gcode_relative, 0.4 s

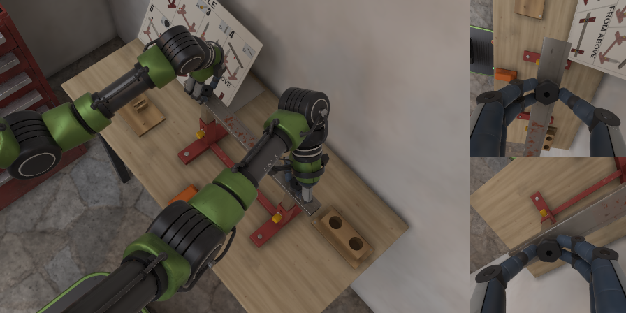R 684 -159 284, 0 0 -100, 44 90 0, 25, tips 0 -21 145, 12 20 146, -12 21 146. L 686 162 285, 0 0 -100, 99 12 0, 26, tips 0 22 145, 12 -21 146, -12 -20 146. Base. Camera 299 -334 1270, 30 29 -91, 76 -65 4

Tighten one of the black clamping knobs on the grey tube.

T1 G91 G1 X0.1 Y0.0 Z-0.4 A0.0 B0.0 C8.2 S28.0
T1 M100 (thumb) 0.0 -13.6 2.8
T1 M100 (index) 0.0 11.4 3.2
T1 M100 (middle) 0.0 13.4 3.4
T2 G91 G1 X0.2 Y0.1 Z-0.4 A0.0 B0.1 C8.2 S28.6
T2 M100 (thumb) 0.0 15.1 3.9
T2 M100 (index) 0.0 -13.5 3.3
T2 M100 (middle) 0.0 -11.6 2.7
